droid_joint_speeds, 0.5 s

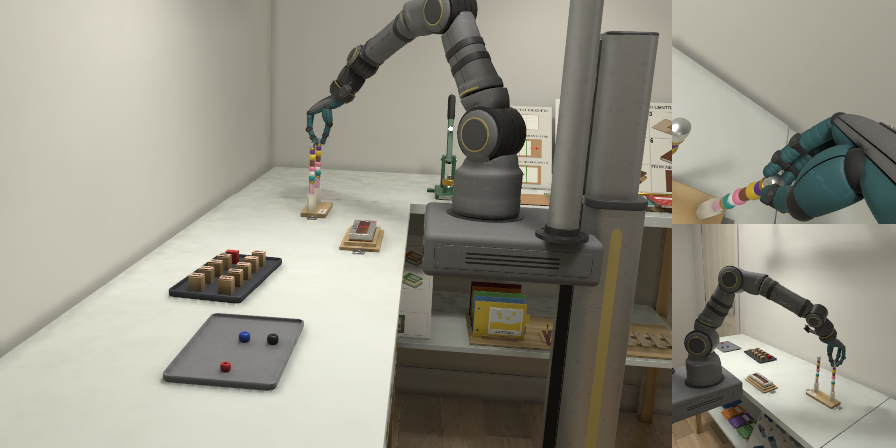R joints 41 22 -9 95 36 37 -54, 443 -331 973, -2 1 -100, 95 -30 -2, 4, tips 12 31 104, 20 48 106, 5 48 105. Torso joints 517. Base. Camera 182 1403 1174, 12 -97 -23, -99 -13 3

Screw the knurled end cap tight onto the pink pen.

[-1.49, 0.52, -1.46, -0.19, -0.89, 0.33, 2.83, 1.00, 0.000, 0.000, 0.000, 0.000, 0.000, 0.000, 0.000, 0.000, 0.000, -0.001, 0.000, 0.000, 0.000]
